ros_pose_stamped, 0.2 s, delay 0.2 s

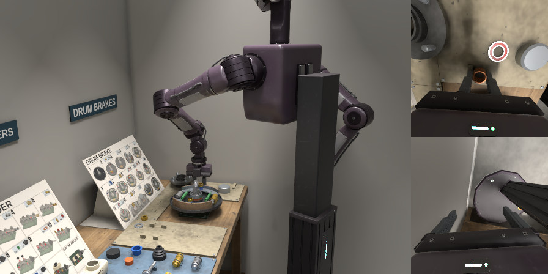R 26 -234 726, 0 -1 -100, -71 71 -1, 110. L 409 70 880, 0 0 -100, -87 -48 0, 31. Base. Camera -675 1167 1502, 67 -70 -24, -73 -68 -2
right_pose: {position: {x: 0.0264, y: -0.2336, z: 0.7265}, orientation: {x: 0.382, y: -0.924, z: 0.004, w: 0.002}}
right_gripper: {position: 0.1100}
left_pose: {position: {x: 0.4087, y: 0.0697, z: 0.8801}, orientation: {x: -0.862, y: 0.508, z: 0.000, w: 0.001}}
left_gripper: {position: 0.0307}
base: {forward: 0.0000, left: 0.0000, turn_left: 0.000}

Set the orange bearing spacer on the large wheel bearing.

right_pose: {position: {x: 0.0263, y: -0.2335, z: 0.7265}, orientation: {x: 0.382, y: -0.924, z: 0.005, w: 0.002}}
left_pose: {position: {x: 0.4012, y: 0.0798, z: 0.9440}, orientation: {x: -0.862, y: 0.507, z: -0.001, w: 0.001}}
left_gripper: {position: 0.0211}
